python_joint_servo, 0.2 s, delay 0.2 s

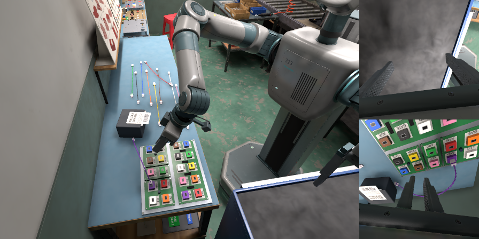R joints 114 7 -118 85 -90 79 -59, 719 -56 931, 37 -30 -88, 71 70 6, 21. L joints 128 68 -100 117 -66 106 -129, 453 400 1063, 0 0 -100, 0 -100 0, 128. Torso joints 591. Base. Camera 861 385 1509, -33 -63 -70, -88 47 -1
right.servo_j([1.989, 0.124, -2.065, 1.491, -1.576, 1.377, -1.031])
right.gripper.move(0.021)
left.servo_j([2.233, 1.192, -1.747, 2.035, -1.150, 1.852, -2.260])
left.gripper.move(0.128)
torso.move(0.591)
base.move(0.000, 0.000, 0.000)

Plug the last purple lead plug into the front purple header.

right.servo_j([1.970, 0.189, -2.024, 1.332, -1.397, 1.477, -0.999])
